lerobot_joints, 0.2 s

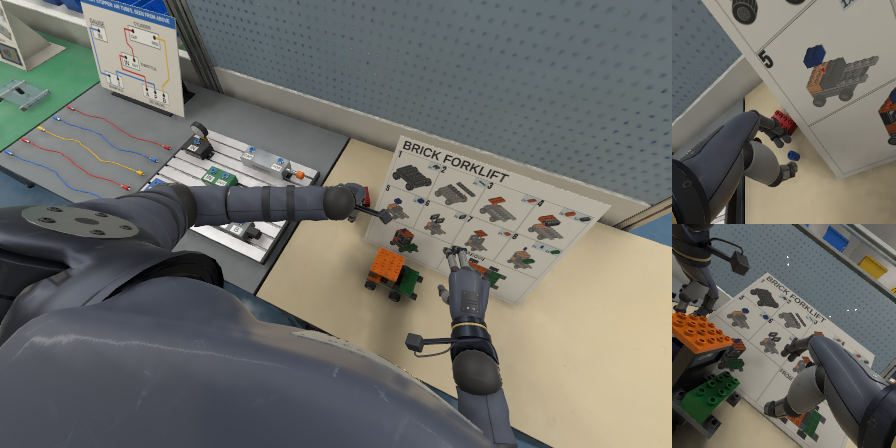R joints -34 14 -16 123 -29 -12 32, 389 -121 905, 62 17 -77, 74 20 64, 76, tips 15 1 125, 24 92 126, 6 92 125, -10 40 66, -21 39 59. L joints 30 38 -67 107 7 -72 73, 481 142 837, 0 0 -100, -100 -8 0, 30, tips 15 -25 124, 23 -69 126, 6 -70 125, -10 -41 66, -21 -39 60. Torso joints 801. Base. Head 25 62. Camera 108 27 1494, 43 20 -88, 42 -91 0
{"right_j1.pos": -33.8, "right_j2.pos": 14.3, "right_j3.pos": -16.5, "right_j4.pos": 123.3, "right_j5.pos": -28.5, "right_j6.pos": -12.1, "right_j7.pos": 31.7, "right_grip.pos": 79, "right_thumb_x.pos": 15.2, "right_thumb_y.pos": 1.3, "right_thumb_z.pos": 124.5, "right_index_x.pos": 23.5, "right_index_y.pos": 92.1, "right_index_z.pos": 125.7, "right_middle_x.pos": 6.2, "right_middle_y.pos": 91.7, "right_middle_z.pos": 125.2, "right_ring_x.pos": -10.2, "right_ring_y.pos": 39.8, "right_ring_z.pos": 65.9, "right_little_x.pos": -21.2, "right_little_y.pos": 39.3, "right_little_z.pos": 59.2, "left_j1.pos": 30.4, "left_j2.pos": 37.7, "left_j3.pos": -66.8, "left_j4.pos": 106.8, "left_j5.pos": 7.3, "left_j6.pos": -72.0, "left_j7.pos": 72.9, "left_grip.pos": 31, "left_thumb_x.pos": 15.2, "left_thumb_y.pos": -24.5, "left_thumb_z.pos": 124.5, "left_index_x.pos": 23.5, "left_index_y.pos": -69.0, "left_index_z.pos": 125.5, "left_middle_x.pos": 6.2, "left_middle_y.pos": -69.5, "left_middle_z.pos": 125.2, "left_ring_x.pos": -9.6, "left_ring_y.pos": -40.6, "left_ring_z.pos": 66.2, "left_little_x.pos": -21.5, "left_little_y.pos": -39.1, "left_little_z.pos": 59.8, "t1.pos": 801.3, "forward.pos": 0.0, "left.pos": 0.0, "turn_left.pos": 0.0, "pan.pos": 25.0, "tilt.pos": 62.0}

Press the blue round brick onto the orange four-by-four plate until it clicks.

{"right_j1.pos": -33.8, "right_j2.pos": 14.4, "right_j3.pos": -16.5, "right_j4.pos": 123.5, "right_j5.pos": -28.5, "right_j6.pos": -12.2, "right_j7.pos": 31.8, "right_grip.pos": 79, "right_thumb_x.pos": 15.1, "right_thumb_y.pos": 1.4, "right_thumb_z.pos": 124.6, "right_index_x.pos": 23.5, "right_index_y.pos": 92.1, "right_index_z.pos": 125.7, "right_middle_x.pos": 6.1, "right_middle_y.pos": 91.9, "right_middle_z.pos": 125.2, "right_ring_x.pos": -10.3, "right_ring_y.pos": 40.2, "right_ring_z.pos": 65.5, "right_little_x.pos": -21.7, "right_little_y.pos": 39.1, "right_little_z.pos": 59.3, "left_j1.pos": 30.0, "left_j2.pos": 37.4, "left_j3.pos": -67.6, "left_j4.pos": 105.0, "left_j5.pos": 6.2, "left_j6.pos": -70.1, "left_j7.pos": 73.7, "left_grip.pos": 21, "left_thumb_x.pos": 15.2, "left_thumb_y.pos": -29.5, "left_thumb_z.pos": 124.5, "left_index_x.pos": 23.5, "left_index_y.pos": -63.0, "left_index_z.pos": 125.5, "left_middle_x.pos": 6.2, "left_middle_y.pos": -64.5, "left_middle_z.pos": 125.2, "left_ring_x.pos": -9.6, "left_ring_y.pos": -40.6, "left_ring_z.pos": 66.2, "left_little_x.pos": -21.1, "left_little_y.pos": -38.9, "left_little_z.pos": 60.2, "t1.pos": 800.4, "forward.pos": 0.0, "left.pos": 0.0, "turn_left.pos": 0.0, "pan.pos": 24.8, "tilt.pos": 62.0}
